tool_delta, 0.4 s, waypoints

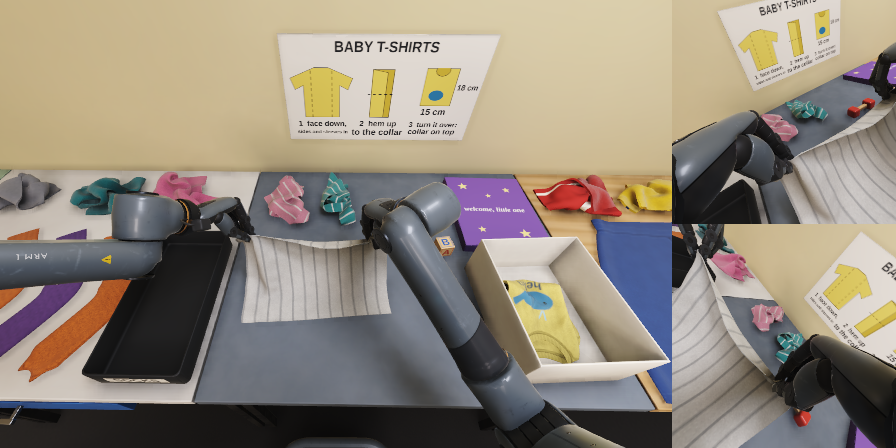R 86 515 411, -1 100 4, -42 -4 91, 0, tips 16 45 121, 24 57 124, 6 57 123, -13 53 121. L -197 496 406, 37 93 -1, -19 7 -98, 0, tips 15 -41 123, 24 -49 125, 6 -48 124, -13 -48 121. Base. Head 0 49. Camera 659, 0 75 66, 100 0 0

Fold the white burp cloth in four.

R486528521500500500500t504523488i499482492m500493497r500501500 L487471518501489499500t507467483i498519490m500510494r500500500 B500500500 E500500
